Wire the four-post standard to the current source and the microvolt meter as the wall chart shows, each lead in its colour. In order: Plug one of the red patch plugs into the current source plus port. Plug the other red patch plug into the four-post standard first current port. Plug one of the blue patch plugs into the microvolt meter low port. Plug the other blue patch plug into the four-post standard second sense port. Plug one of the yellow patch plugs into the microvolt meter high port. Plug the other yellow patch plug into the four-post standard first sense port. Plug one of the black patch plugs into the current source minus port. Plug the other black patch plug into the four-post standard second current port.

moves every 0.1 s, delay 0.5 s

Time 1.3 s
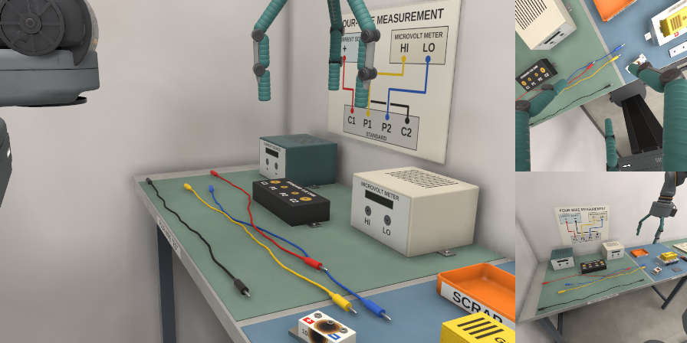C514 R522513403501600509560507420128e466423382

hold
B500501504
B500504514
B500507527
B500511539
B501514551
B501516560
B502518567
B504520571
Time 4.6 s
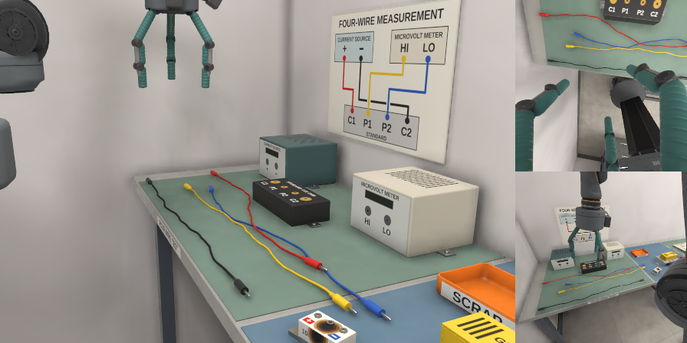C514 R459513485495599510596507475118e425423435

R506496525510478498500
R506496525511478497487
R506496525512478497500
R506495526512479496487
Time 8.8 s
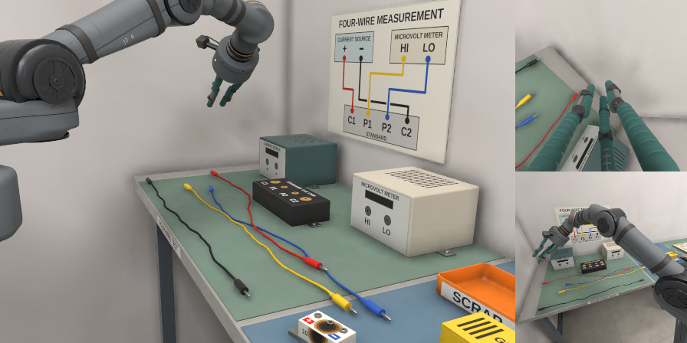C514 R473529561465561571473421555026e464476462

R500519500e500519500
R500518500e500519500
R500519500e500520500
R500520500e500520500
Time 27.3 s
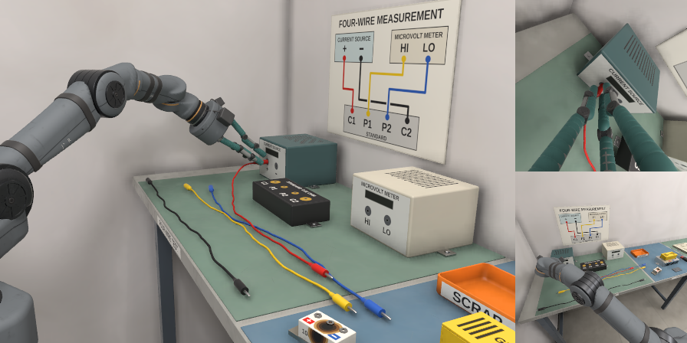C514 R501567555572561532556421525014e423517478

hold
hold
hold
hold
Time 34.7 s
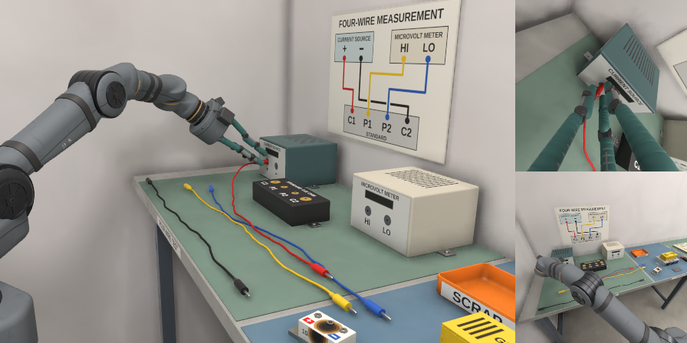C514 R501567555572561532556421524024e423517478

R495495498
R489489495
R483482488496498500500
R481479482490495500500
R484483474485492500500
R487491469481490500500
R491496467479489500500
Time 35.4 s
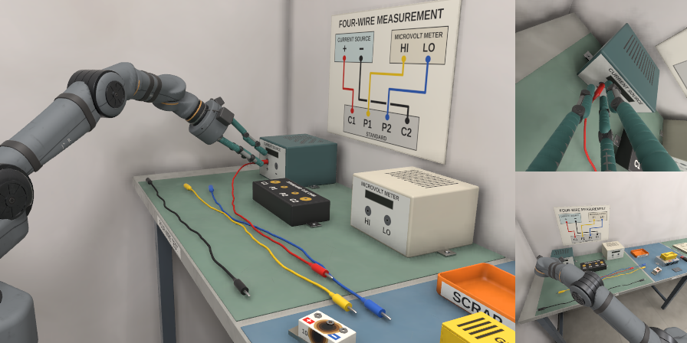C514 R501566555572561532556421525026e422517478

R493498469478488501500
R495500469478488501500
R496500468479487501500
R497501468479487502500
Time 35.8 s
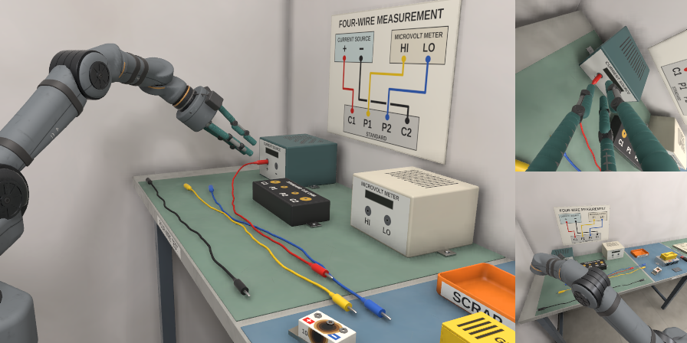C514 R494559549571564530554423535026e417507472

R498502469479487502500
R499503469479487503500
R499502470480487503500
R501502469480487503500
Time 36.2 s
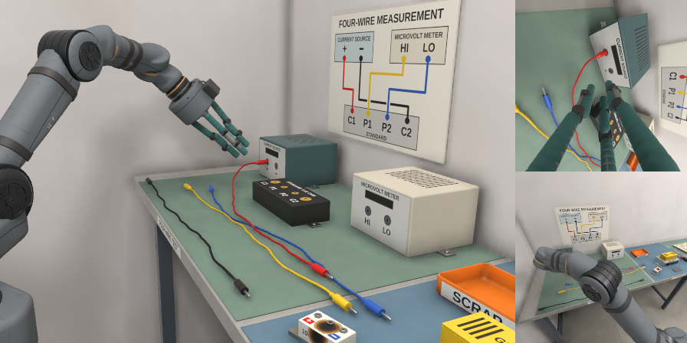C514 R490556535566572521545439565026e416499465

R502503469480486503500
R502503470480486504500
R503503469480486505500
R504503469480486505500
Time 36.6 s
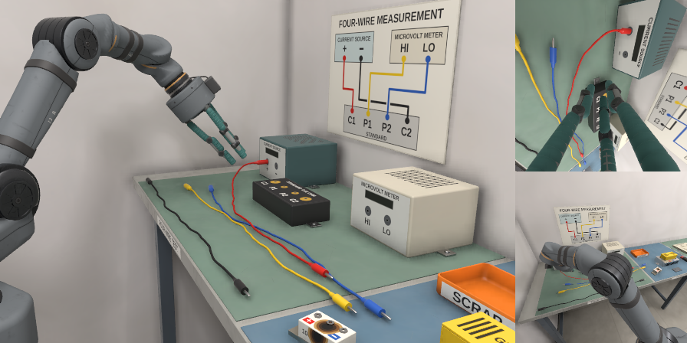C514 R488557519561579509527468591026e418494459

R504504469480485505500
R504504470480485506500
R505504470480485506500
R507504469480485507500
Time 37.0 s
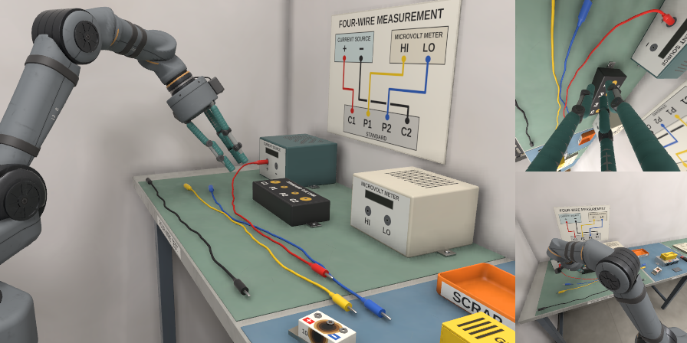C514 R489558506556583498507498600026e420491455

R507504469480485508500
R508505470480485508500
R508505470480484508500
R509505470480484509500
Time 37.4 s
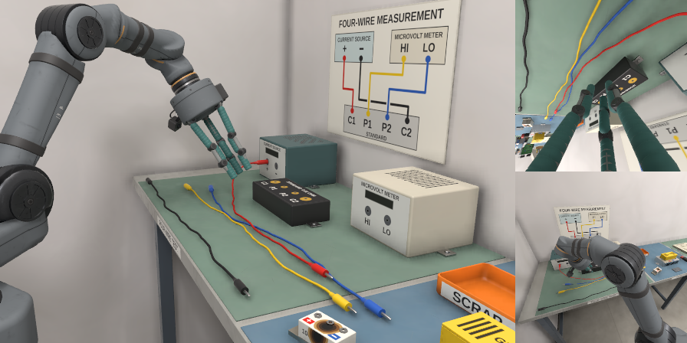C514 R490559494552584487486524596026e423490452

R510505469480485510500
R511506470480485511500
R512506470480485511500
R513507470480485511500
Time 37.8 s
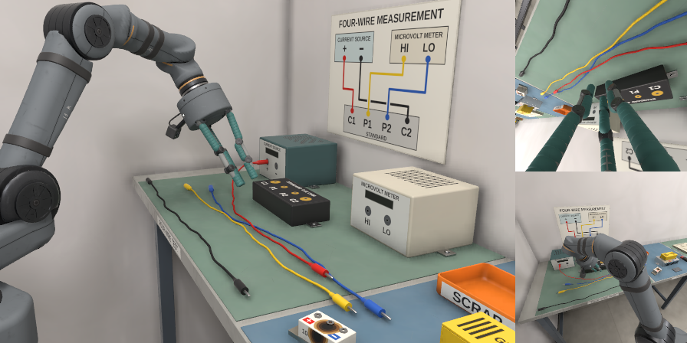C514 R494561479547584472458550576026e428490451

R514508470480485512500
R516509470480485513500
R517509471481485513500
R517511472482486513500
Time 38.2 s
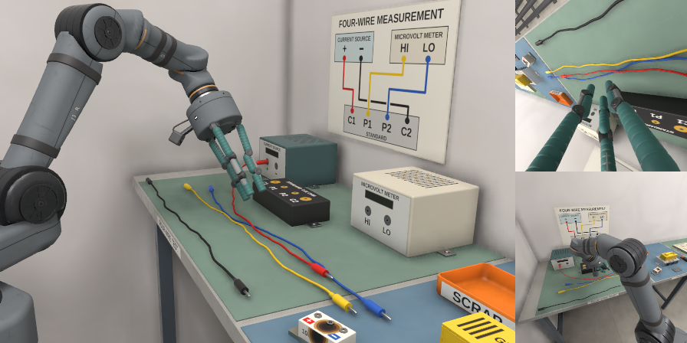C514 R498563465543580458434560545026e433490450

R516513476485489511500
R512512482490493507500
R508510489495497503500
R503505495
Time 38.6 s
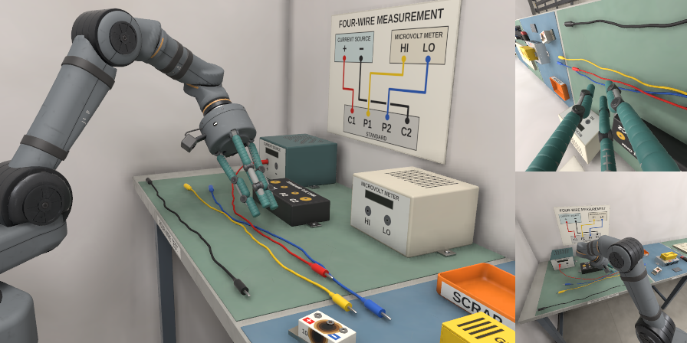C514 R505567452541573445417554510026e439493450

hold
R500500500
hold
R500500500500500500496
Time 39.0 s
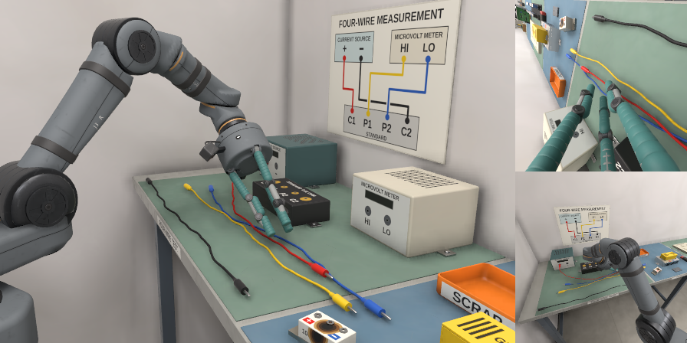C514 R511572441539566436409539485026e447496450

R501501498
R501503496
R501506493
R501507491
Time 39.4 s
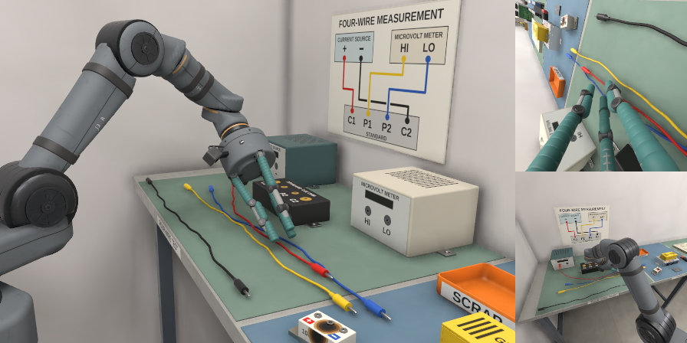C514 R512574440539565435409538483026e448496450

R502507491
R503507492
R504505493
R505504491
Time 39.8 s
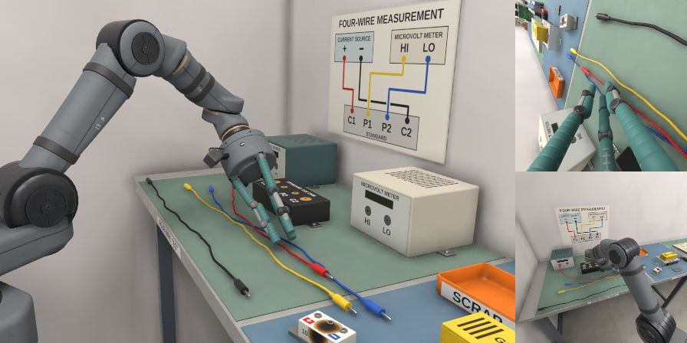C514 R513574439539565435409538483022e448496450

R508504486500501501500
R511504481
R514504478
R516504475
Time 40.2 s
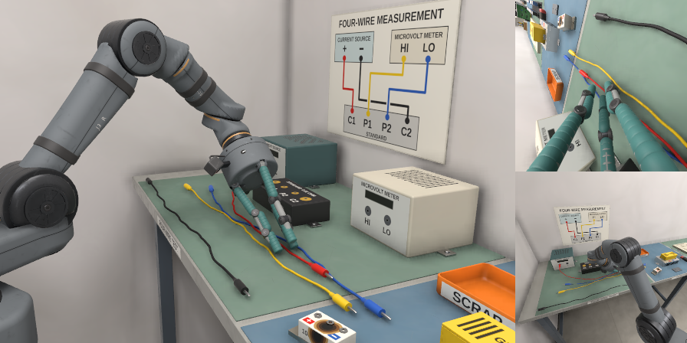C514 R513577435540565435409538483022e449496449

R517504474
R501501502500499500500
R501501502
hold
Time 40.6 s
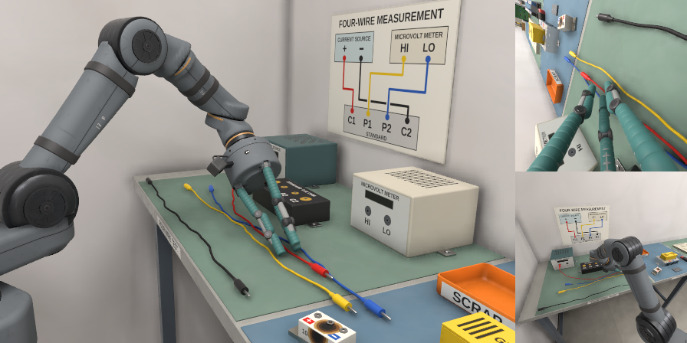C514 R515577432538566435409537484022e450496447

R501501502
hold
hold
R502500501
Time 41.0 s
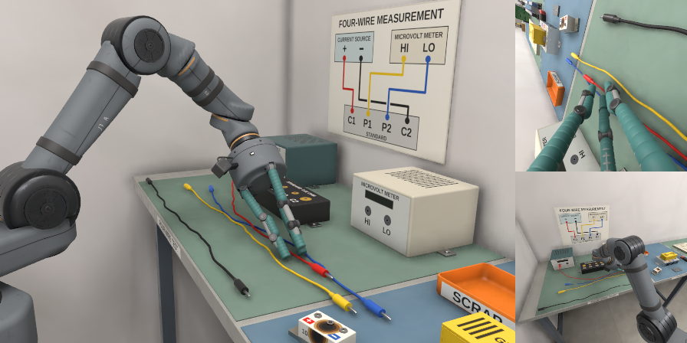C514 R516577429537566435408537485022e452495445

R503500500500500498500
R505500496
R506500491
R509500487
R509500486
R508500487
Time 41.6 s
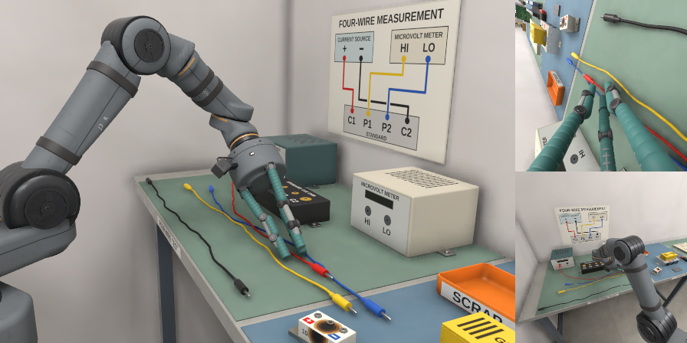C514 R516577430538566435408537484022e452495445

R507500488
R507500489
R506500490
R505500492
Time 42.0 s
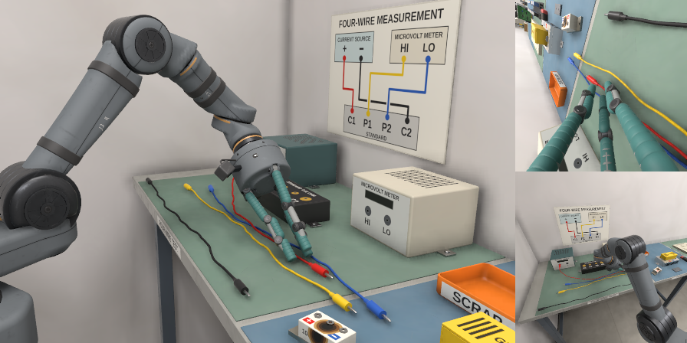C514 R519577426539565435409539484022e453495444

R504501494
hold
hold
hold
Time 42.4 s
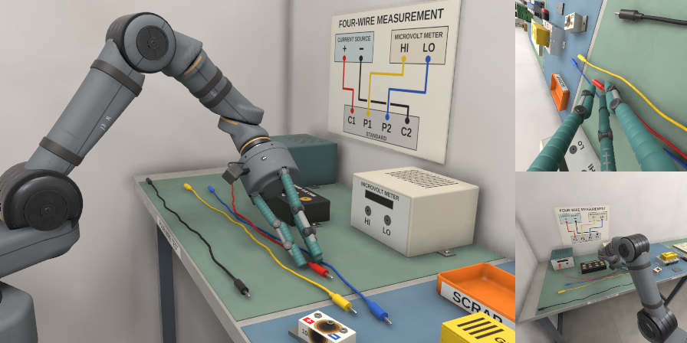C514 R523577421539565435409538484022e455494441

R501501498
R501502496500500501478
R501503496
R502504498
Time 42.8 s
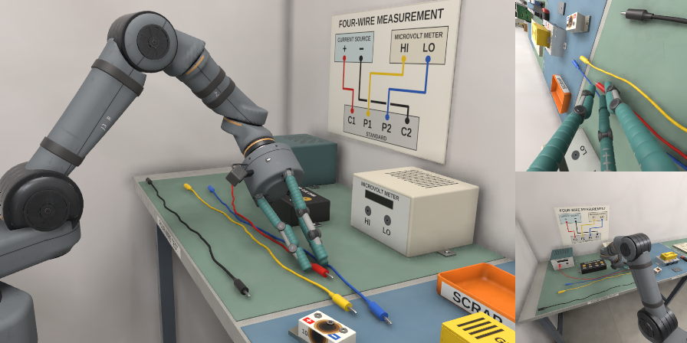C514 R524577419539565435409538484022e456494439

hold
hold
R501501501
R501499501
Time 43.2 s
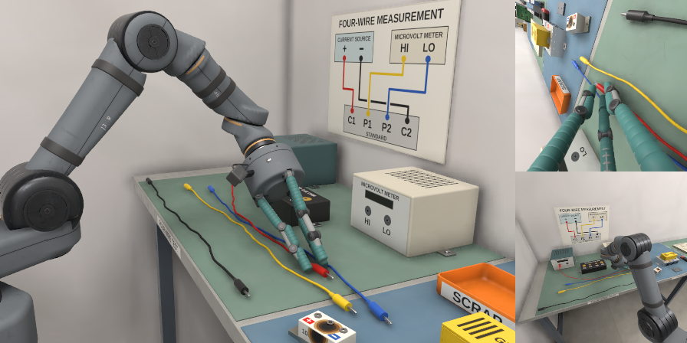C514 R524577418538566435409538484020e456494439

R500495501
R498491502
R497486505
R496484508
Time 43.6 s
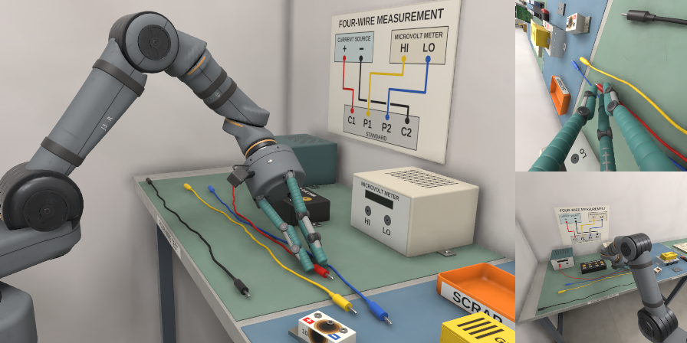C514 R524578417538566435409537484015e457494439

R496487507
R497491505
R498496503
hold
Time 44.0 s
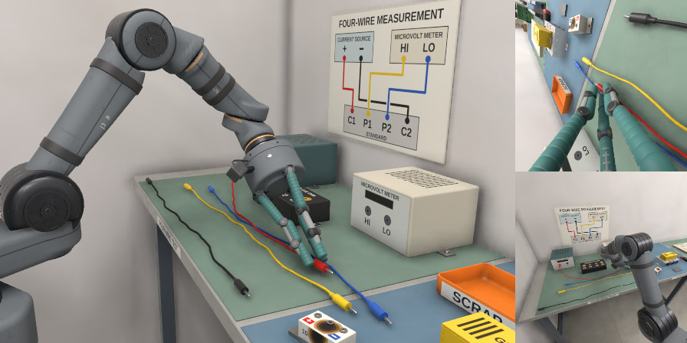C514 R524575418538566435409538484014e455493438

hold
hold
R497496503502501500500
R493492508505502500500
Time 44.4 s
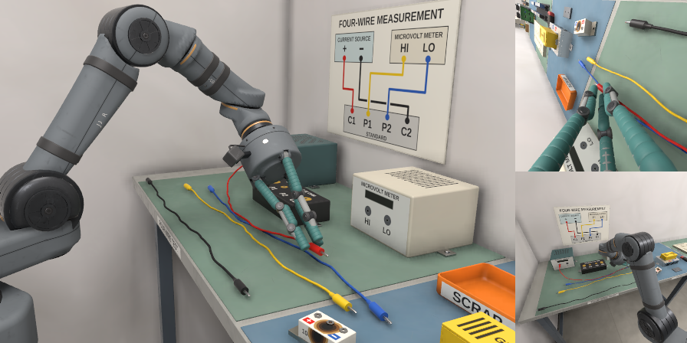C514 R522570421538566435409538484014e453492438

R488488516510505500500
R483487523515508500500
R481486530520510500500
R481486535523512500500
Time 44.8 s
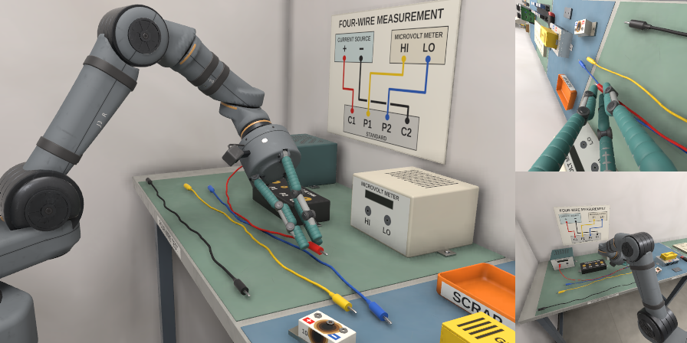C514 R522569421538566435409538485014e452492438

R482486539525513501500
R485487542525512501500
R488487543524512500500
R489488543524512500500
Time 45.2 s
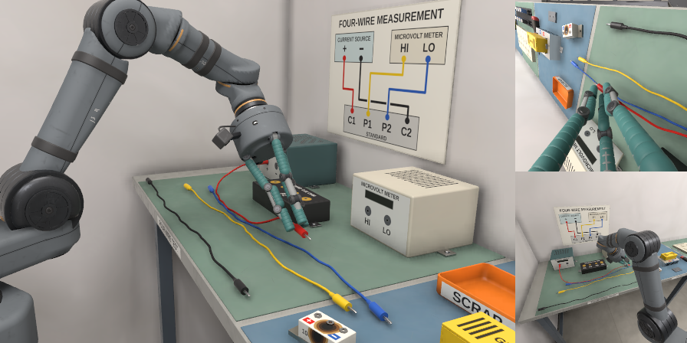C514 R516564429533577445408539500014e448489436

R491488545525512500500
R494489545525512500500
R497490545524512500500
R498490546524512501500
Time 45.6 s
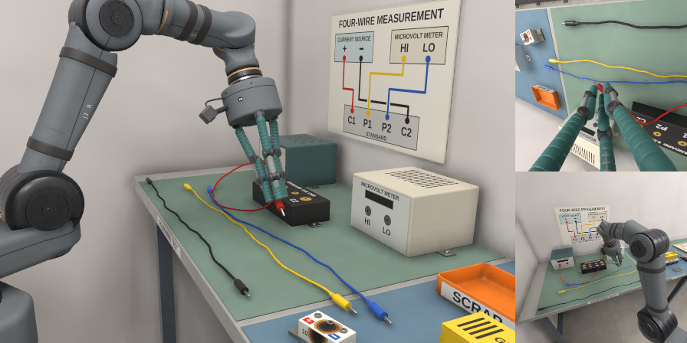C514 R509558447525592471411533530014e444486433

R500491547524511500500
R503493546524511500500
R504495544523511500500
R506498542522511500500
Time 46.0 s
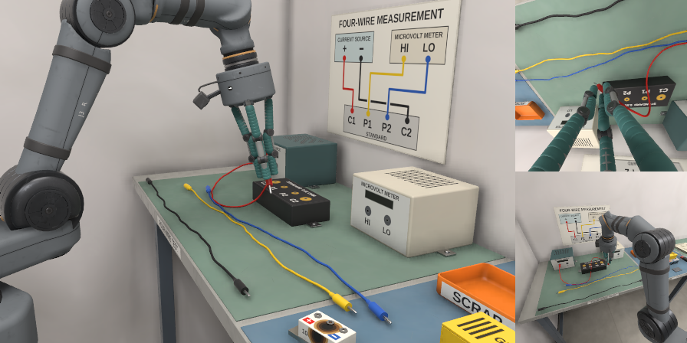C514 R505553467522597502419518556014e442485431

R507502540521510499500
R508506536519510499500
R508511527515508500500
R507517518510505500500
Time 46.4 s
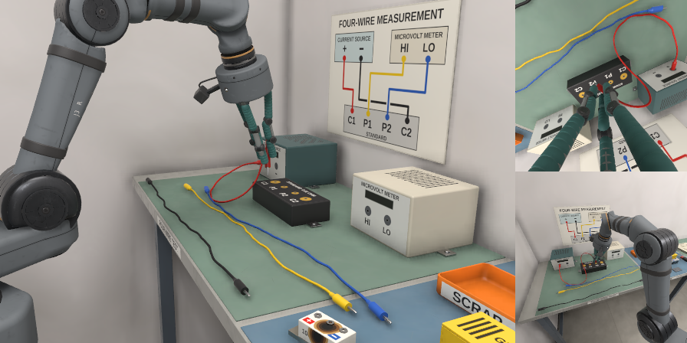C514 R505549487524592531430494571014e440484430

R505518508505503500500
R502515502
R501509499
hold
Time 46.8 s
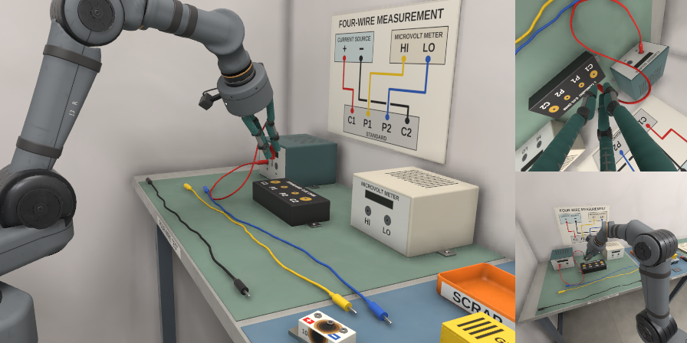C514 R508550504530580552441473576014e438484431

R500501500500500500500
R500500500
hold
R500502500
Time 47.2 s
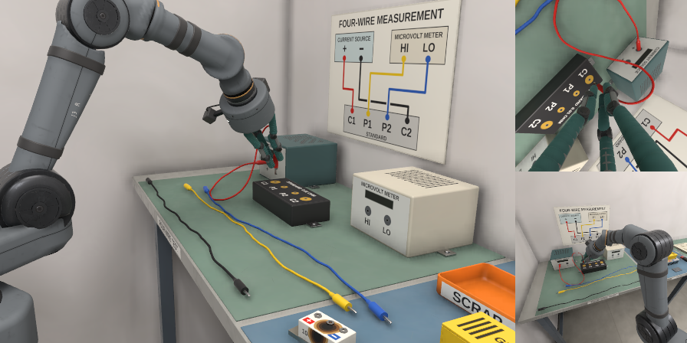C514 R510556508532576556444468576014e439485433

R499503499
R499504499
R500504500
R500505500
R499505500
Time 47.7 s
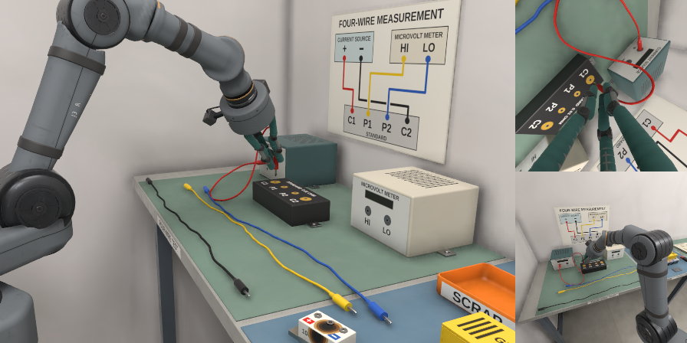C514 R510557508532576556444468576014e439485433

R500505500
R500505500
R500505500
R500505500
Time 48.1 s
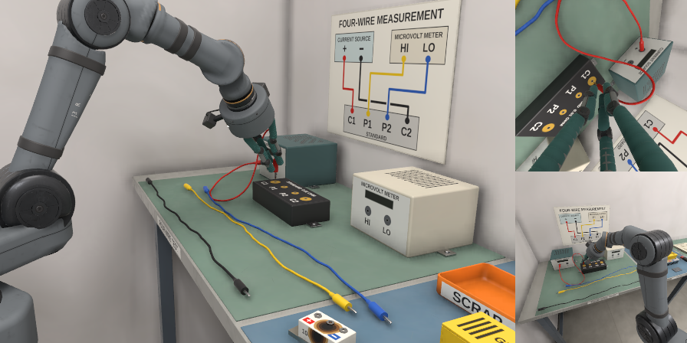C514 R510559507532576556444468576014e439485433

hold
hold
R500506500
R500510500
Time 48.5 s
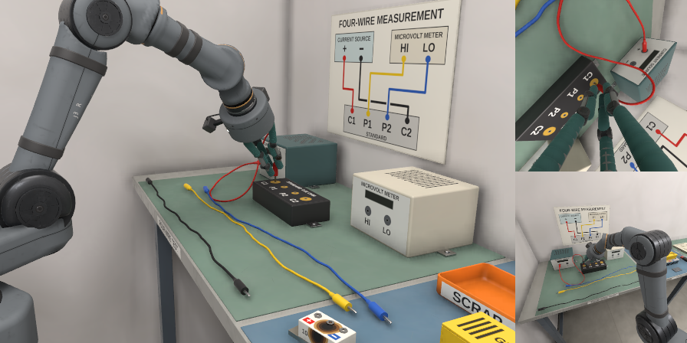C514 R509561507532576556444468576014e440486433

R499513501499500501500
R499514502498499502500
R498515502
R498517503498499503500
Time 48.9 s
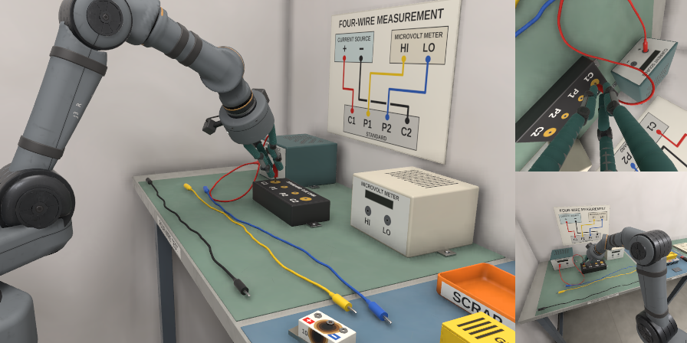C514 R509562507533576556444468576014e440486433

R498520503
R498521503497500504500
R498520503
R498516503
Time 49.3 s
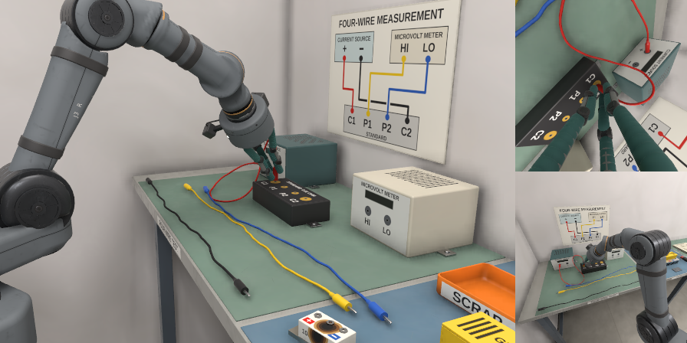C514 R510564507533575557443468576014e441486434

R498510502497499502500
R499504501498500501500
R500500500499500500500
R500497499
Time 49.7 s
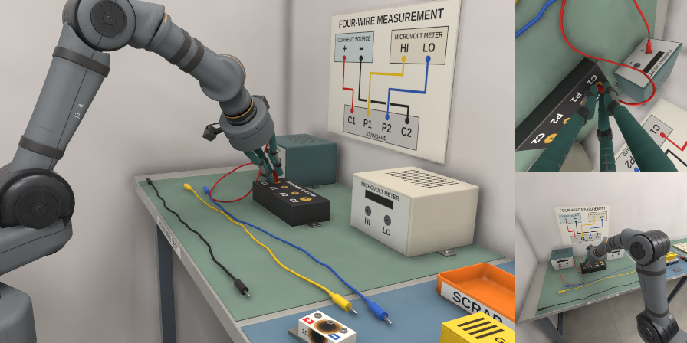C514 R510565507532575557444467576014e442486434

R500497499500500500500
hold
hold
R500500500500500500500
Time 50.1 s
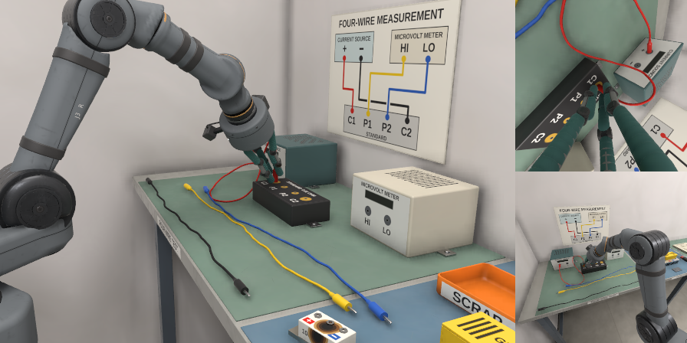C514 R509565507533576556444468576014e441486434

hold
hold
hold
R500500500500500500512
hold
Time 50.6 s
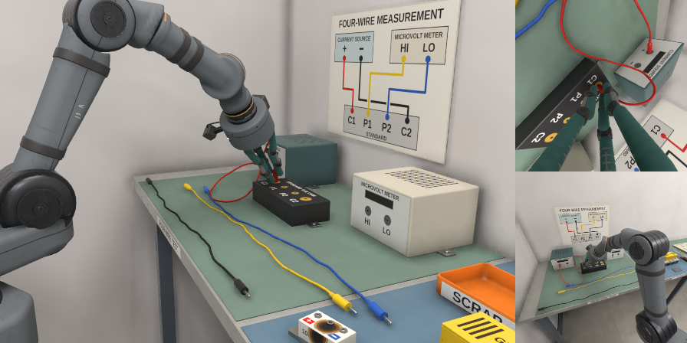C514 R510565507532576556444468576014e441486434

hold
hold
R500501500
hold
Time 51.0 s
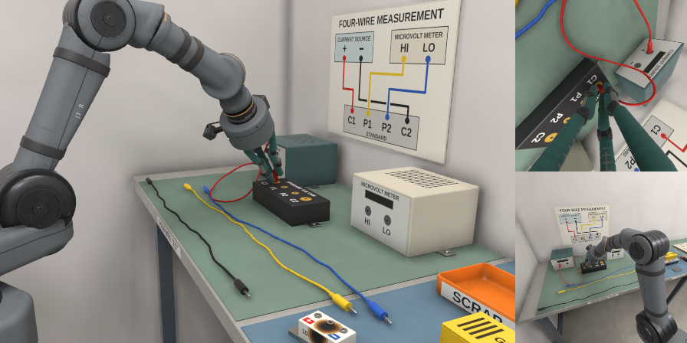C514 R510565507532576556444468576014e441486434

hold
R498494496501500499500
R495487491
R490477483500500500500
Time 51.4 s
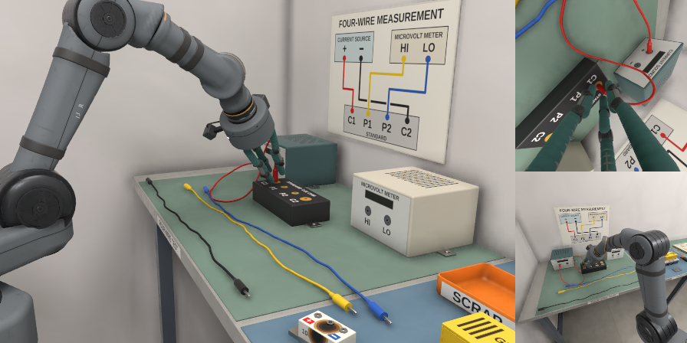C514 R510565507532576556444468576026e441486434

R488470477499500500500
R489470469496500498500
R492474463492499495500
R499484461487498492500
R506495461483498491500
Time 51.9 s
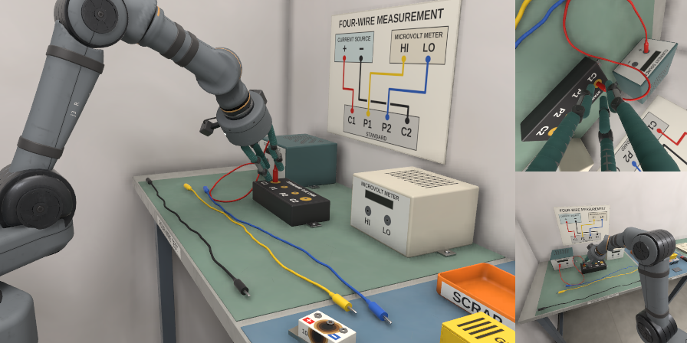C514 R508561505533575557444467576026e439485432

R511502461480498491500
R513504460478497492500
R514505458477497493500
R515507457477496493500
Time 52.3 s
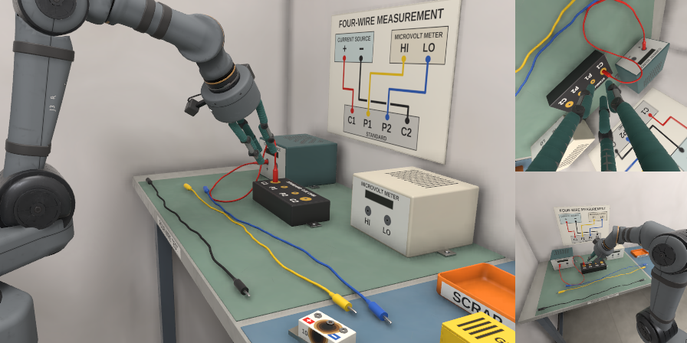C514 R504549493536577553442474577026e428481423

R516509456476496495500
R517510456475496497500
R518510456474496498500
R519510455474496500500
